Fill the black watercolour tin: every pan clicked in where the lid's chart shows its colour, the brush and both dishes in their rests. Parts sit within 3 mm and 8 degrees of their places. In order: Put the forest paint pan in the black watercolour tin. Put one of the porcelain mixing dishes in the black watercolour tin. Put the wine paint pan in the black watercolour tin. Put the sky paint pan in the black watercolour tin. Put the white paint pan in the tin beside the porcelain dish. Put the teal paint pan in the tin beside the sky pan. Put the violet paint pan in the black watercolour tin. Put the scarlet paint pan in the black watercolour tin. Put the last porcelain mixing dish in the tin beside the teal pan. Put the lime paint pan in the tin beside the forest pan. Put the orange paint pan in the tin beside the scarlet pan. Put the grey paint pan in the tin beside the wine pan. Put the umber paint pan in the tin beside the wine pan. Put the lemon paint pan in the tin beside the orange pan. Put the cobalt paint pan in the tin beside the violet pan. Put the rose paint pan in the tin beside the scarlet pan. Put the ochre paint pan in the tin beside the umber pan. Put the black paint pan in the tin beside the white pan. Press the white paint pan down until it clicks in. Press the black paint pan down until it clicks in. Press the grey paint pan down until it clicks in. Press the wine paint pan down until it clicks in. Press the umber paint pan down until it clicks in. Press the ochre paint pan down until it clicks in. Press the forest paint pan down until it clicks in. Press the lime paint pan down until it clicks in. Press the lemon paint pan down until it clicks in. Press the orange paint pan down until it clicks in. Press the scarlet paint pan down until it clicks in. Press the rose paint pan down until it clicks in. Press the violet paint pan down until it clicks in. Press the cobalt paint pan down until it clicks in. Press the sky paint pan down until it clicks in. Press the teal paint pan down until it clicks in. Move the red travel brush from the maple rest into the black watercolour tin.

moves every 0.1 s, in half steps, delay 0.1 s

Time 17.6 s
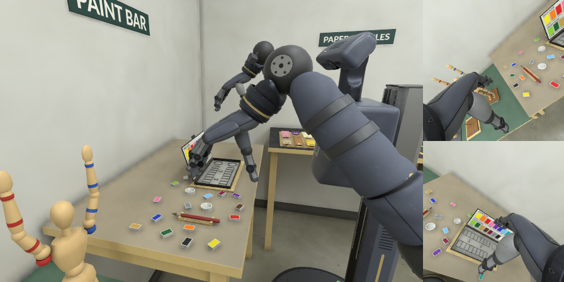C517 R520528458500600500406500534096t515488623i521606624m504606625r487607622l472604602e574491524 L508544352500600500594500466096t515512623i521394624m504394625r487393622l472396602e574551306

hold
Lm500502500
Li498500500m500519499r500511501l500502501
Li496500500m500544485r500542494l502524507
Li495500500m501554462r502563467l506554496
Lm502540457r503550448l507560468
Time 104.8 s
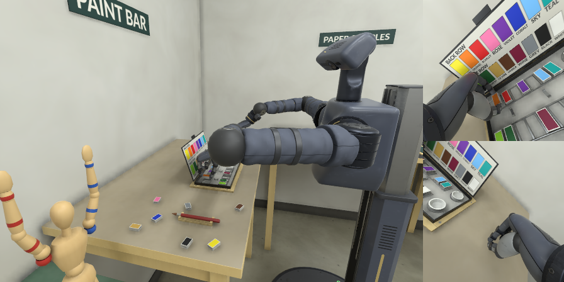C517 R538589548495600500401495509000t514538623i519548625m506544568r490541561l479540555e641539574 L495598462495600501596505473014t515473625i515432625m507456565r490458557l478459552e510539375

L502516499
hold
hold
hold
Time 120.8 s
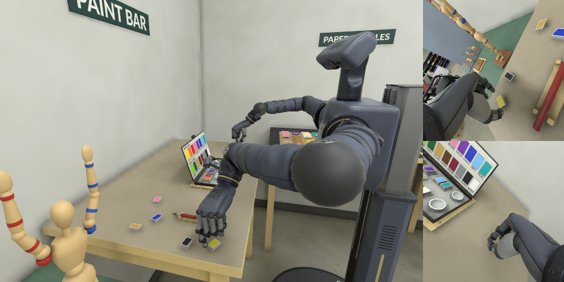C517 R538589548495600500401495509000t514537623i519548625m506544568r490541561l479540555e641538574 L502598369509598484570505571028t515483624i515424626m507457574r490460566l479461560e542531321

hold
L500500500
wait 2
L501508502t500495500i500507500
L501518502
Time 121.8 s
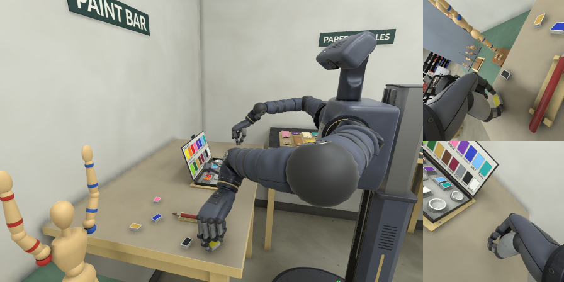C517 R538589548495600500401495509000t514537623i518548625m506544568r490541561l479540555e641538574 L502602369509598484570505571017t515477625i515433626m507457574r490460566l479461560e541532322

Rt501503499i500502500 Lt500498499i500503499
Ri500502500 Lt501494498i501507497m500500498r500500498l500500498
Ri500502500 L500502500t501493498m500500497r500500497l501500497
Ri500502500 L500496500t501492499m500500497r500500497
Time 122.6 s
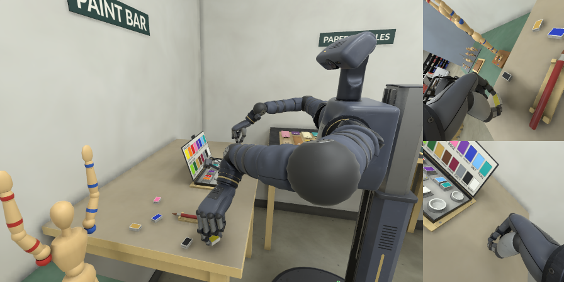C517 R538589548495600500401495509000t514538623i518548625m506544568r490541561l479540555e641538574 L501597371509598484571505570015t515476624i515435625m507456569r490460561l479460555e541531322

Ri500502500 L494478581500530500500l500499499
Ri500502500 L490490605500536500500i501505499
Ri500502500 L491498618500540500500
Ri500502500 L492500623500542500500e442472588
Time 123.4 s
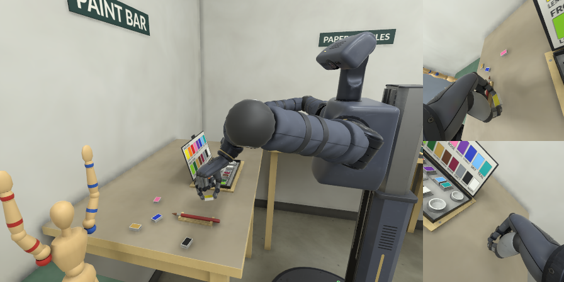C517 R538589548495600500401495509000t514538623i519548625m506544568r490541561l479540555e641538574 L497593417499598481598505520015t515476624i515435625m507456567r490459560l479459554e520520353

Ri500502500 L492500620502544499500t501493499m500499499r499499499l500500499e479494579
Ri500502500 L490502617501542502500t501492499i501508498m500499498e482500577
Ri500502500 L490506610501540502500r500499498e486504572
L492510590503534501500m500500498l500500499
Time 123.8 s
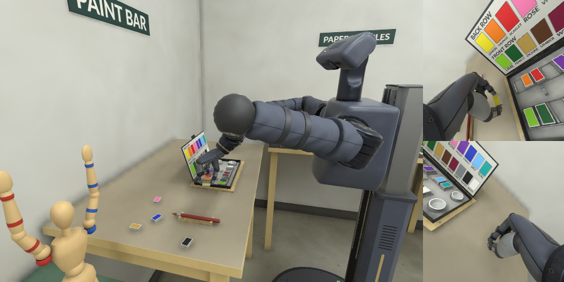C517 R538589548495600500401495509000t514538623i519548625m506544568r490541561l479540555e640538574 L495594444493598482599505488015t515476624i516435626m507456566r490458559l478459553e514519372

L492510566503524501500
L494510536503512501500
L497508514501506502500t500494499i500506499
L498504501500502500500i500505499m500500501
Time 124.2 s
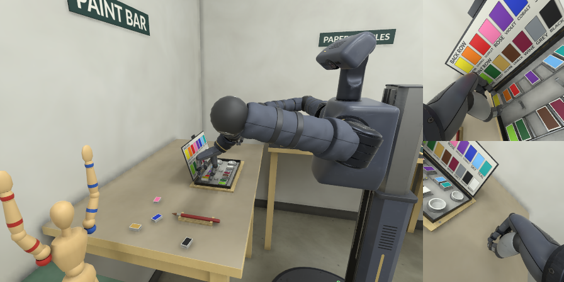C517 R538589548495600500401495509000t514538623i519548625m506544568r490541561l479540555e641538574 L494596457490598484596505473016t515476624i516435625m507456564r490458558l478459552e512521382

L499502498t500495499i500504499m499500502r500500501l501500501
Lr500500502
Lm500500502l501500502
Li501505499r500501501
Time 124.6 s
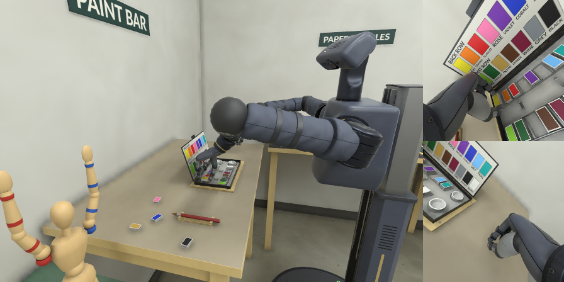C517 R538589548495600500401495509000t514538623i519548625m506544568r490541561l479540555e641538574 L494597457491598484596505473016t515476624i515434626m506456566r490458559l479459553e512522382

hold
hold
L500508500
L500516500500502500500
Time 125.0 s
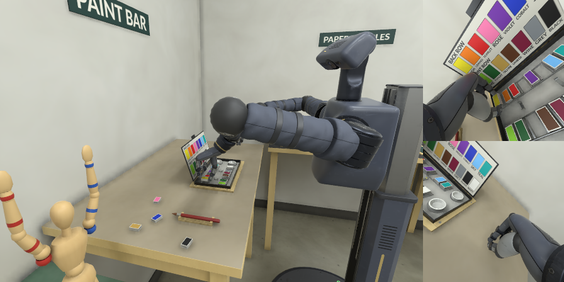C517 R538589548495600500401495509000t514538623i519548625m506544568r490541561l479540555e641538574 L494597457491598484596505473016t515476624i515434626m507456567r490459560l479459554e512522382

Ri500503500 L500518500
Ri500503500 L500516500
Ri500502500
Ri500502500 L500502500
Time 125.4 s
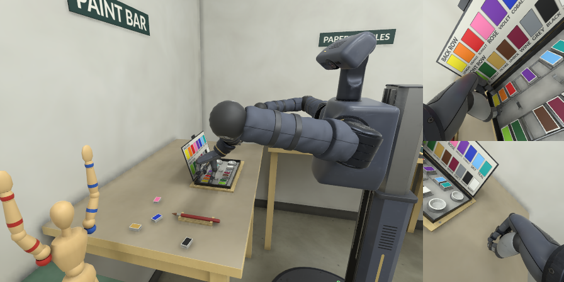C517 R538589548495600500401495509000t514538623i519549625m506544568r490541561l479540555e641538574 L494601457490598484596505472016t515476624i515434626m507456567r490459560l479459554e512524382

Ri500502500
Ri500502500
Ri500502500 Lt501497500i501504499m500500501
Ri500502500 Lt500499500i500501500
Ri500502500 L500498500t500501500i500499500m500500499
Ri500502500 Lt500502500i500498500m500500499
Ri500502500 L499498498t500503500i500497500
L498488497t500504500i500496500
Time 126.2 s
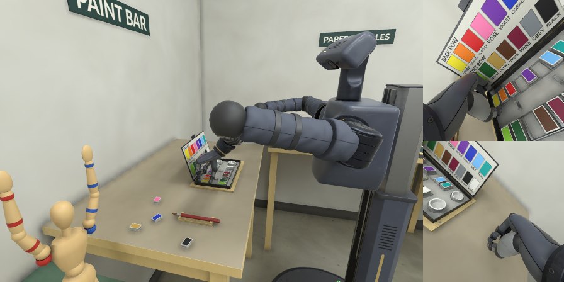C517 R538589548495600500401495509000t514538623i519549625m506544568r490541561l479540555e641538574 L494600457491598484596505472018t514477625i515433626m507456567r490459560l479459554e512524382

L496476490501496502500t501505500i500492500m500501503r500500502l500500502e504482488
L488470472503484501500m500501505r500502503l500502503e507476477
L474470450504470500500m499500506r500502503
L455480424506456499500r500501503l500501503
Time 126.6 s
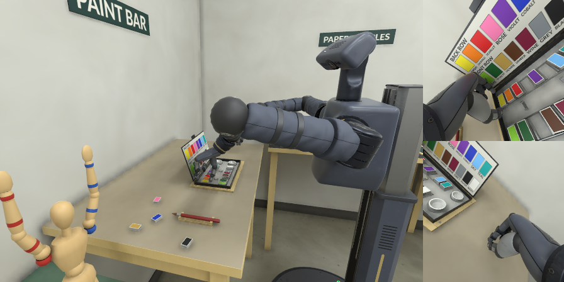C517 R538589548495600500401495509000t514538623i519549625m506544568r490541561l479540555e641538574 L492596454491598485597505477026t515482625i515425626m507457570r490460562l479460556e513521380

L441492405509444499500
L431498397510438501500m500500501e509508443
L428498396508436502500r500499501e510506451
L429498398507436503500t500499500r500499501e509510457
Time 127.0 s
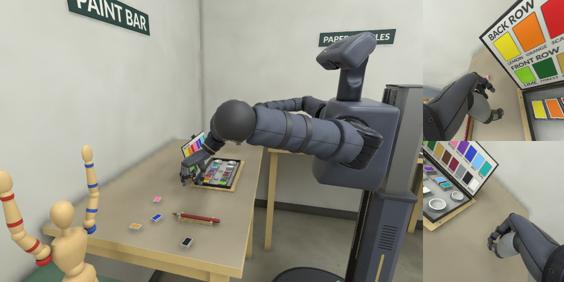C517 R538589548495600500401495509000t514538623i519549625m506544568r490541561l479540555e641538574 L480593435497599489598505517028t515483624i515424626m506456573r490461565l479461559e514522367

L432502398507438503500e509510461
L436504396507438503500
L442508399506440506500
L457514419503452505500
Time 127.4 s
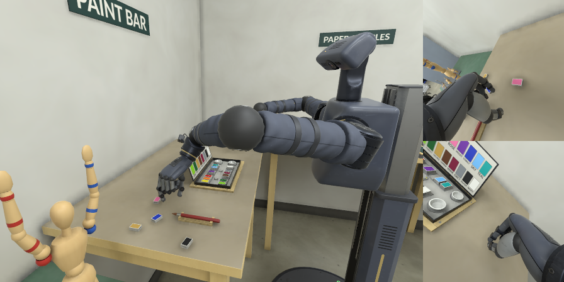C517 R538589548495600500401495509000t514538623i519549625m506544568r490541561l479540555e641538574 L465594412499600494578504562027t515482624i515424626m506457574r490460566l479461559e516524358

L470516441500466504500
L484514467499480503500
L494512487501492502500e500500500
hold
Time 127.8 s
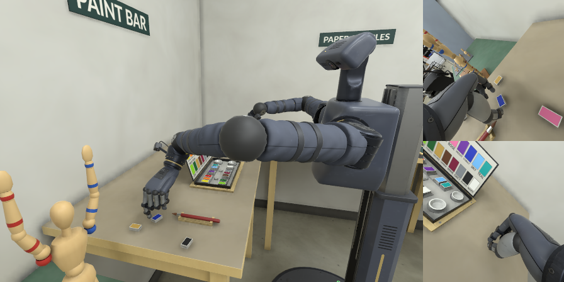C517 R538589548495600500401495509000t514538623i519549625m506544568r490541561l479540555e641538574 L458597398498600496558505581027t515482625i515424626m506457574r490460566l479461559e517528355

hold
hold
L500500500
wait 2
L501510502t500495500i500506500
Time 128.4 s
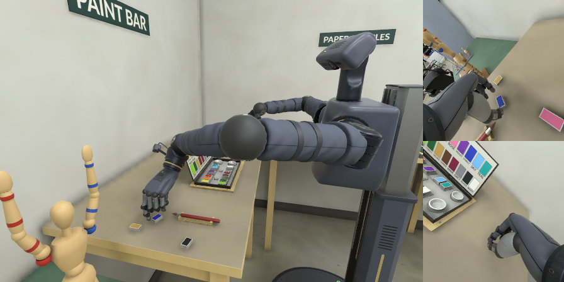C517 R538589548495600500401495509000t514538623i519549625m506544568r490541561l479540555e641538574 L458598397497600496558505582027t515482625i515424626m506457574r490460566l479461559e517528355

L503518501
L503518501t500495500i500506500
L500514500t500496500i500507500
L500508500t500496500i500507500
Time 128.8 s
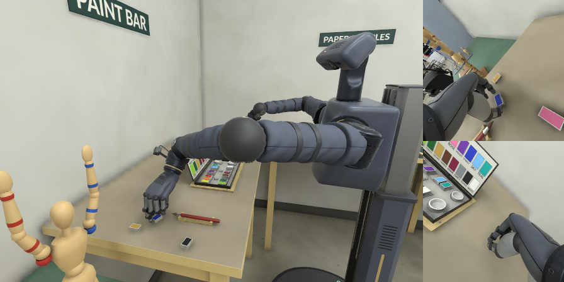C517 R538589548495600500401495509000t514538623i519549625m506544568r490541561l479540555e641538574 L458601398497600496557505582019t515477625i516429626m506457574r490460566l479461559e516529356

L500502500500498500500t500496500i500507500
Lt500498500i500504499
L501502502t500493498i500508497m500500499r500500499l500500499
Lt500492498i501508497m500500497r500500497l501500497
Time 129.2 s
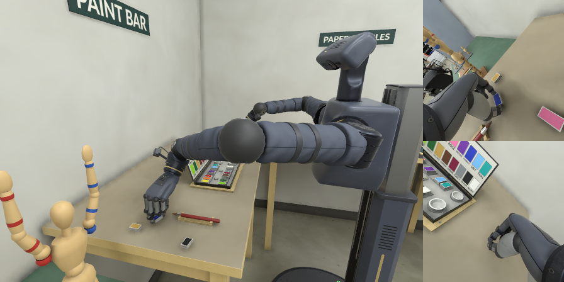C517 R538589548495600500401495509000t514538623i519549625m506544568r490541561l479540555e641538574 L458601398497600496557505582016t515476625i515434626m506457574r490460566l479461559e516530356

L500494500t500490498i501509498
L501484502t500491498m500500497r500500497l501499497
L506472510500504500500m500500497r500500497
L515462521498508501500m500500497l500500498
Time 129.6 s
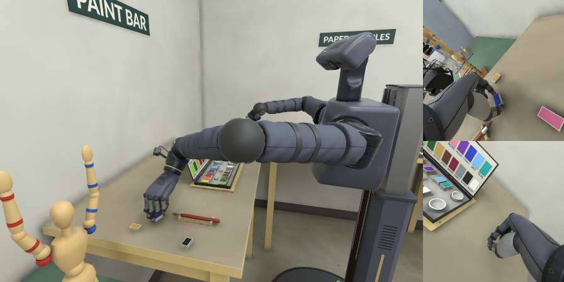C517 R538589548495600500401495509000t514538623i519549625m506544568r490541561l479540555e641538574 L458600398497600496557505582015t515475624i515435626m506456571r491460562l479461556e516529356

L530466545498516501500m500500497r499500497l500500498
L545480569500524500500e497480521
L556490586500530500500m500500497r500499498l500499498e493482530
L562496596500534500500e489490540
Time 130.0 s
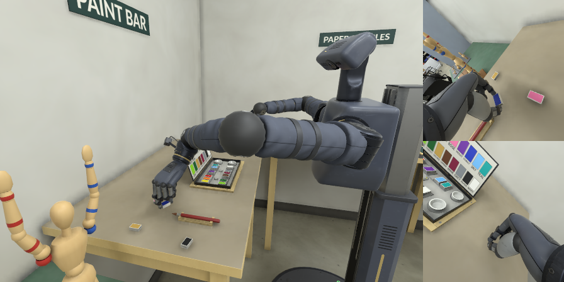C517 R538589548495600500401495509000t514538623i519549625m506544568r490541561l479540555e641538574 L465594408496600496566506575015t515475624i515435626m506456567r490460559l479460554e516525358

L564500599500538500500e489488547
L564500599502540499500m500499499r499499499
L564498599502540499500
L562500600502542499500
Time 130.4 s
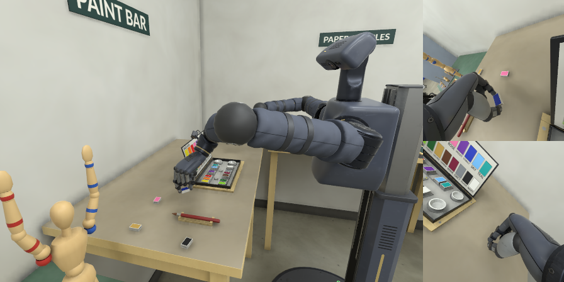C517 R538589548495600500401495509000t514538623i519549625m506544568r490541561l479540555e641538574 L478593430495600497585506553015t515475624i515435626m506456565r490459558l479459552e514523368

L556500602502544499500e494492563
L553500604500544500500e496490566
L549498606500546500500e498496565
L546502608502546499500e500502564
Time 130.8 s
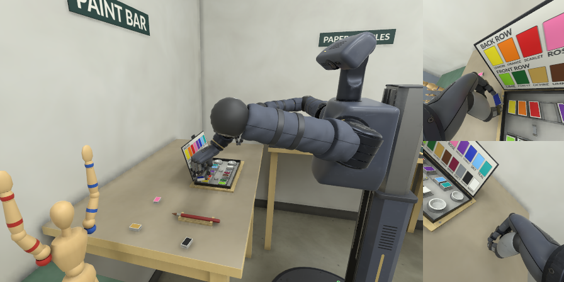C517 R538589548495600500401495509000t514538623i519549625m506544568r490541561l479540555e640538574 L491593452494600499597506522015t515475624i515435626m506455564r490458557l479459552e512522382

L539504608502546499500e502504564
L531506603500546500500e505508565
L522510585500538500500e505508549
L513512563500526500500
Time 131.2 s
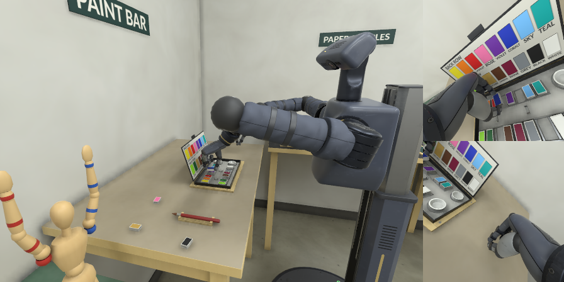C517 R538589548495600500401495509000t514538623i519549625m506544568r490541561l479540555e640538574 L500594476495600500599505487015t515475624i515435626m506455564r490458557l479459552e513522397

L505512535502514499500
L501508513503506501500
L498504501
L499502498
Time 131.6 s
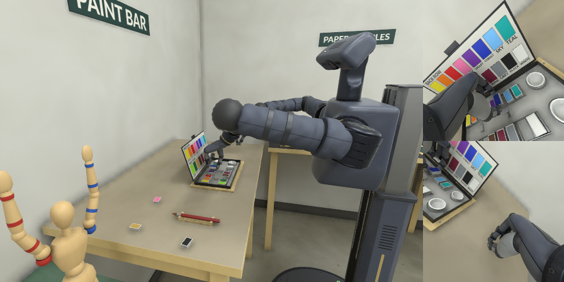C517 R538589548495600500401495509000t514538623i519549625m506544568r490541561l479540555e641538574 L502596486495600501596505474015t515475624i515435626m506455564r490458557l479459552e513525403

hold
Rt501503499
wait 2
L500510500500502500500
L499518503
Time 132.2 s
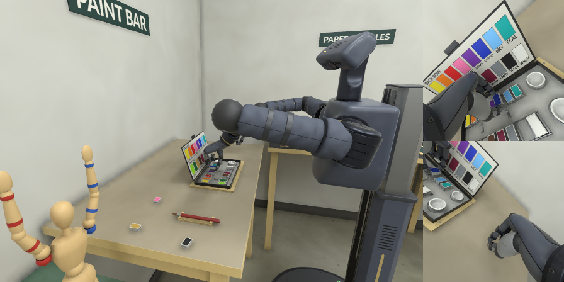C517 R538589548495600500401495509000t514538623i519549625m506544568r490541561l479540555e641538574 L502597486495600502596506474015t515475624i515435626m506455564r490458557l479459552e513525402

Ri500501500 L499518503
L500514500
L500508500
hold
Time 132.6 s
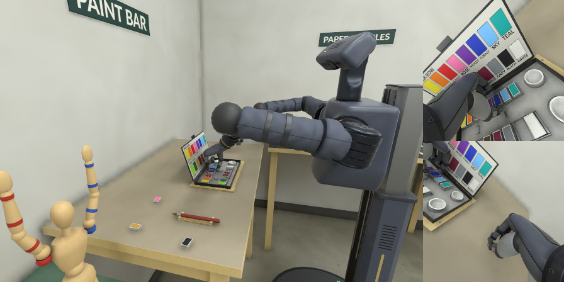C517 R538589548495600500401495509000t514538623i519548625m506544568r490541561l479540555e641538574 L502600486495600501596506473015t515475624i515435626m506455564r490458557l479459552e513527403

hold
hold
Lt501496499i501505499
L500500500t501500500i500500501
Lt500501500i500498500
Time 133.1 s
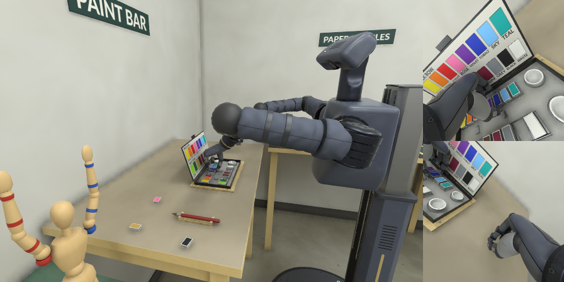C517 R538589548495600500401495509000t514538623i519548625m506544568r490541561l479540555e641538574 L502600486495600502596506473016t515475624i515434626m506455564r490458557l479459552e513527403

L499498498t500503500i500497499
L500488496500502500500t500504500i500497499
L501474490500506500500t500508500i500491500m500500502r500500502l500500502
L501468467500516500500t500505500i500492500m500501505r500502503l501502503
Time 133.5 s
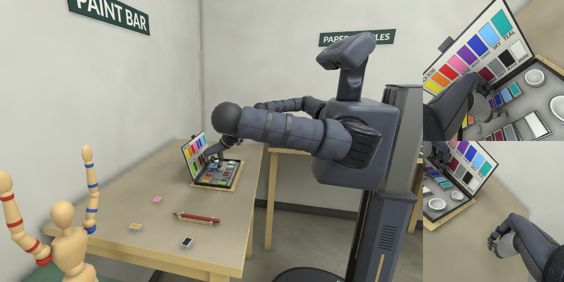C517 R538589548495600500401495509000t514538623i519548625m506544568r490541561l479540555e641538574 L502599486495600502596505472021t515479624i515430626m506455564r490458557l478459552e513527402

L495470439500528500500t500502500i500495500m500501507r500501506l500501505e495472412
L488480409500544500500m500500506e499480369
L481490387499556498500m500500505r500500504l500500503e509496332
L469496378499562498500e528502325
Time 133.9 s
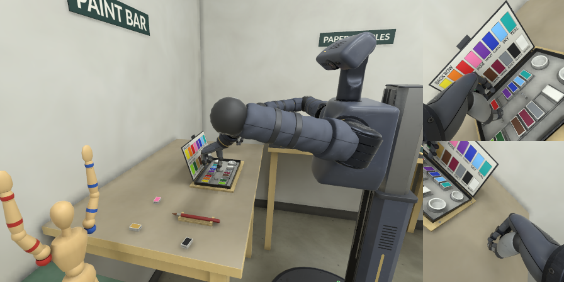C517 R538589548495600500401495509000t514538623i519548625m506544568r490541561l479540555e641538574 L500593470495600502585505447028t515482624i515424626m506456572r490460563l478460557e512522384

L459498384499564498500r500500502l501500501e543494346
Ri500502500 L455498408502554499500l501500501e543490391
L454498434502542499500
L453500447500538500500
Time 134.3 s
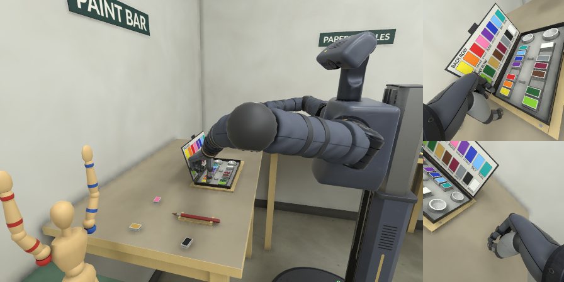C517 R538589548495600500401495509000t514538623i519548625m506544568r490541561l479540555e641538574 L491593447497600505555505417027t515482624i515424626m506456574r490460566l479461559e520521351

L449500449498538501500e513536461
L441502450498538501500e504564469
L434502451500538500500e498570482
L429502454500540500500e493562500
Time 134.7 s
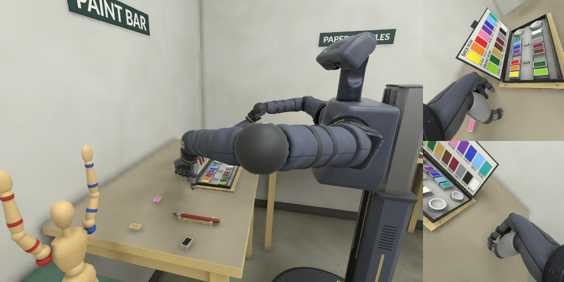C517 R538589548495600500401495509000t514538623i519548625m506544568r490541561l479540555e641538574 L479593436498600505530505405027t515482624i515424626m506456574r490460566l479461559e523529342

L421504460500542500500e479558527
L410508464500542500500e468542555
L413512469500538500500
L425516478499530503500
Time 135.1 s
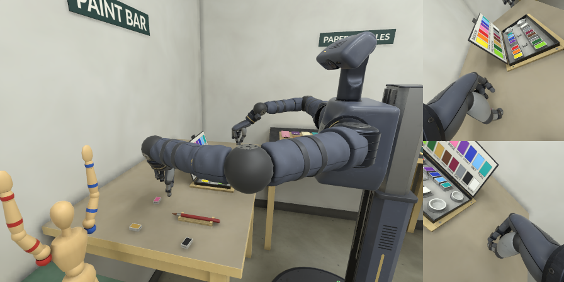C517 R538589548495600500401495509000t514538623i519548625m506544568r490541561l479540555e641538574 L461594427501600505500505400027t515482624i515424626m506456574r490460566l479461559e519541348

L449518487499520503500
Rt501502499 L474514493
Ri500502500 L491508496
hold
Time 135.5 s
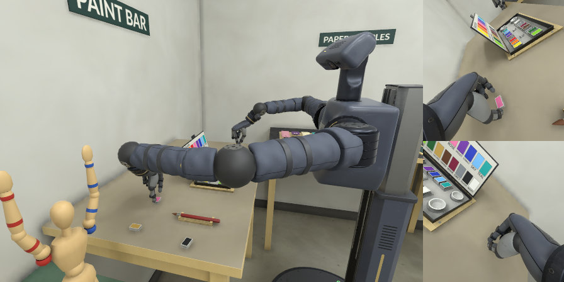C517 R538589548495600500401495509000t514537623i519548625m506544568r490541561l479540555e641538574 L452598425501600505487505401027t515482624i515424626m506456574r490460566l479461559e514545361

hold
L499502498500500500500t500499500i500502500
L498508497t500495500i500506500
L497516495
L498518497t500495500i500506500
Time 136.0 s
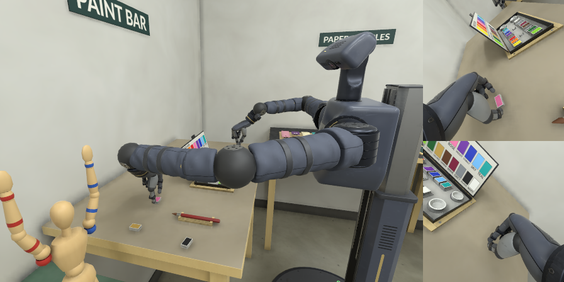C517 R538589548495600500401495509000t514537623i519548625m506544568r490541561l479540555e641538574 L452599424501600505487505401025t515481624i515426626m506456574r490460566l479461559e514546361

L499516498t500496500i500506500
L500508500t500496500i500506500
Lt500496500i500506500
Lt500499500i500503499
